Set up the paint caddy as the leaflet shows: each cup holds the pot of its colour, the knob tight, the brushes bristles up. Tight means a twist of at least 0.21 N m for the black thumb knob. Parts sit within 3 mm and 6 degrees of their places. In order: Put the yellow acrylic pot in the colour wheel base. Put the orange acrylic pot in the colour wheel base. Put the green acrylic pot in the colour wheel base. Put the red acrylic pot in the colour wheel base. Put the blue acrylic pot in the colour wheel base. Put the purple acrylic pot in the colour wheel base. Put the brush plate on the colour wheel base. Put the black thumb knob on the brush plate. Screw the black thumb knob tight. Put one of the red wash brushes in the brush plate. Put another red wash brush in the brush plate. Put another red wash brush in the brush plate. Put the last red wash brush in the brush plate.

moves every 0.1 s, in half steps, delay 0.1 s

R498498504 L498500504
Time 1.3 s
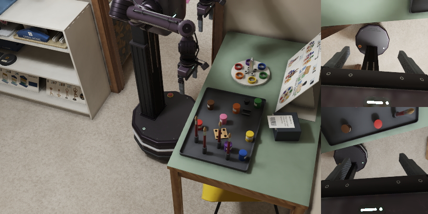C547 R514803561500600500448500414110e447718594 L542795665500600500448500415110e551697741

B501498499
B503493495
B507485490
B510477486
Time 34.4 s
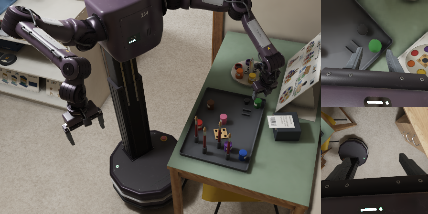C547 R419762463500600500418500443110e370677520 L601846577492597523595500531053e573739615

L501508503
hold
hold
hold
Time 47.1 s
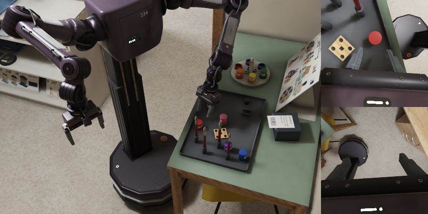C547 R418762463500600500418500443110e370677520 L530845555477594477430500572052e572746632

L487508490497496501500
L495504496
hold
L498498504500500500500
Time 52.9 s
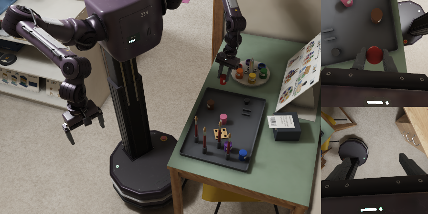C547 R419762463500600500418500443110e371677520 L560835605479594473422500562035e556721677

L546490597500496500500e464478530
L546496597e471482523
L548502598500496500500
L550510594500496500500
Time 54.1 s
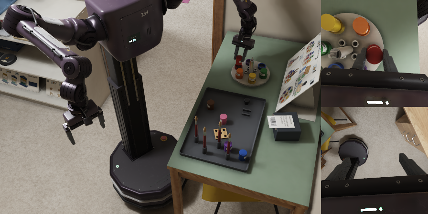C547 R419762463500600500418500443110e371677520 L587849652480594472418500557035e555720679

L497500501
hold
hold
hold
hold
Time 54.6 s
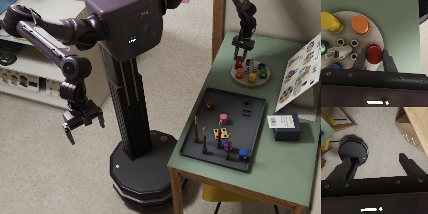C547 R419762463500600500418500443110e371677520 L587850653480594472418500557035e556721678

L496498498
hold
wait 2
L498502499
L498506499501498498500
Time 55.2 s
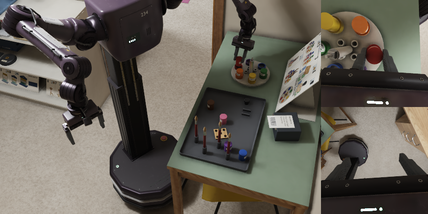C547 R419762463500600500418500443110e371677520 L587850652480594472418500557035e556721678

L498510499
L498510499
L497512501
L497516501
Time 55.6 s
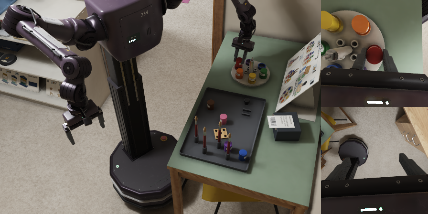C547 R419762463500600500418500443110e371677520 L587852652481594472418500557035e557722677

L497516501
L497512501
L497506501
hold
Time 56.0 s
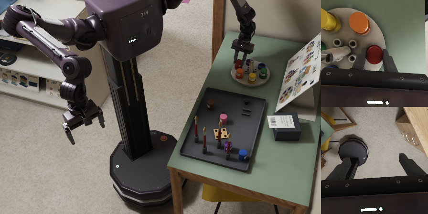C547 R419762463500600500418500443110e371677520 L587855652481594472418500557035e558724675

hold
L497498501500500500512
hold
L498500499
hold
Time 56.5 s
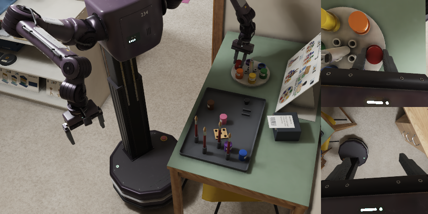C547 R419762463500600500418500443110e371677520 L587856652481594472417500556035e558724675

hold
L497498501
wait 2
L500484504
L504468510
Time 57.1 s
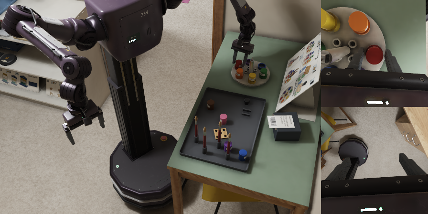C547 R419762463500600500418500443110e371677520 L587856652481594472418500557047e559724675

L507452514
L507444514
L501440507e471476527
L492436492
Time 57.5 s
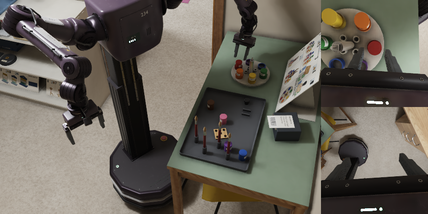C547 R419762463500600500418500443110e371677520 L589845655481594472417500556047e555719679

L484432465
L476432443
L475444420
L476462406
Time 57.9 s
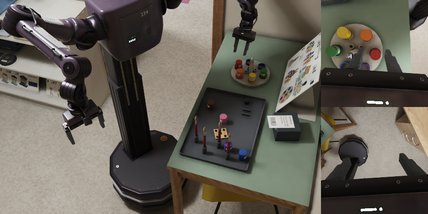C547 R419762463500600500418500443110e371676520 L586831646481594472417500556047e547713685

L481480399
L485492396
L486500397
L486506397500500500505
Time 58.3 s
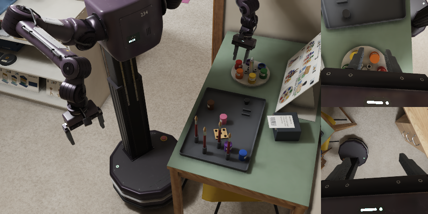C547 R419762463500600500418500443110e371676520 L582827623481594472417500557047e550714683

L486510397
L486512397
L489512396
L489514396
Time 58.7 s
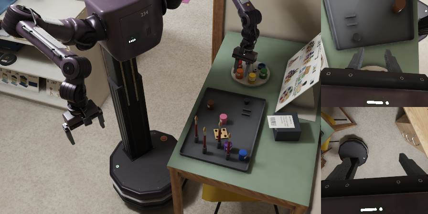C547 R419762463500600500418500443110e371676520 L580830600481594473417500556052e559722675

L491516397
L488516398
L488514398
L490516398e529534415
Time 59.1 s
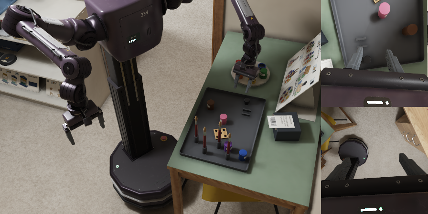C547 R419762463500600500418500443110e371676520 L578833576481594472418500557052e568732660

L490516398498498499500
L491514397
L488516398
L488514398
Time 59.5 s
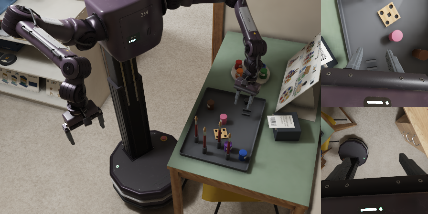C547 R419762463500600500418500443110e370676520 L576837556481594472417500556052e573739641

L489516400
L490516398
L490516398500498500500
L490516398
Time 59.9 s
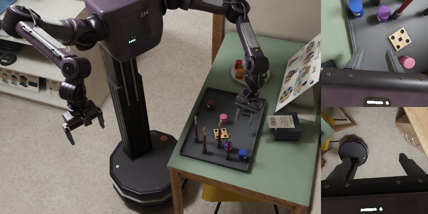C547 R419762463500600500418500443110e370676520 L574841530481594472417499556052e572746620

L490518405
L490518414
L492514432
L495510450
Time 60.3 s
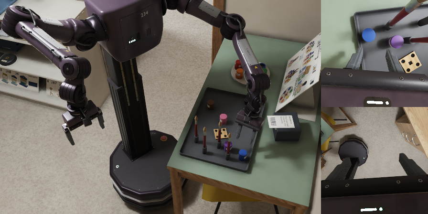C547 R418762463500600500418500443110e370676520 L572846509480594472417499555052e564750596

L496510472
L497506486
L499502497
hold
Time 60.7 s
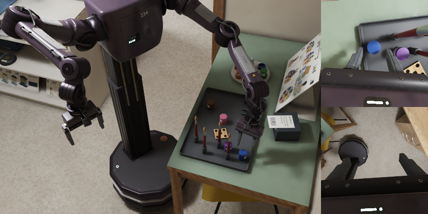C547 R418762463500600500418500443110e370677520 L571848503481594472417499555052e557751585

hold
hold
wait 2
L499500508
L498500510
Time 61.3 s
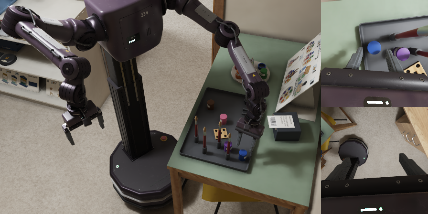C547 R418762463500600500418500443110e370676520 L571848502481594472417500555052e556751585

L499498508
hold
hold
L496510498498500499500
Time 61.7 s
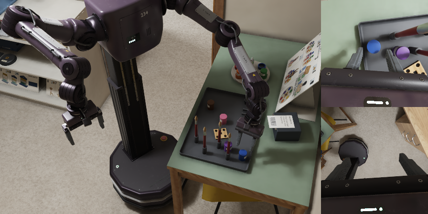C547 R418762463500600500418500443110e370676520 L571848503481594472417500555052e557751586

L494526493
L492538492
L491538490e438520446
L492530494e443518455
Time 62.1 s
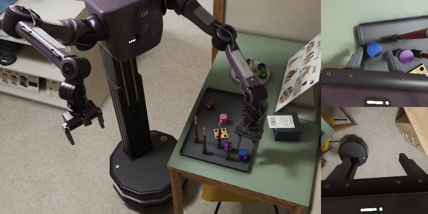C547 R418762463500600500418500443110e370676520 L571852502481594471417500555052e552754581

L494516498e457512469
Le475506483
hold
hold
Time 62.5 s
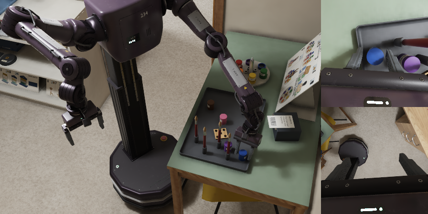C547 R418762462500600500418500443110e370677520 L570859499481594471417500555052e543756574

L497498507500500500496
L495496507
hold
hold
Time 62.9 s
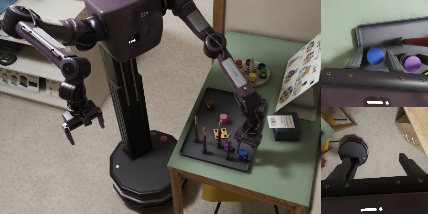C547 R418762463500600500418500443110e370677520 L570859499481594472417500555052e543757574

L497496507500500500496
hold
L497496507498500499496
hold
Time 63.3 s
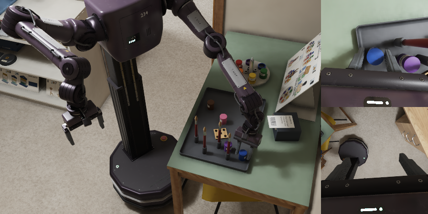C547 R418762463500600500418500443110e370677520 L570859499481594472417500555045e542757574

L498496510500500500496
hold
L495496507499500502496
L495496507
